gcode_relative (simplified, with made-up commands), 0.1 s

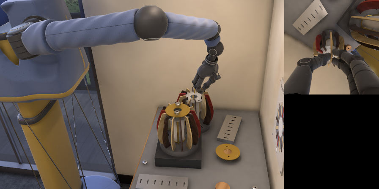R 805 58 287, -22 23 -95, -83 -55 6, 0, tips 0 -12 175, 15 9 178, -15 9 177. Base. Camera 779 -1312 1071, -19 84 -51, 98 16 -10

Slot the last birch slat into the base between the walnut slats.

G91 G1 X-1.2 Y1.5 Z-11.5
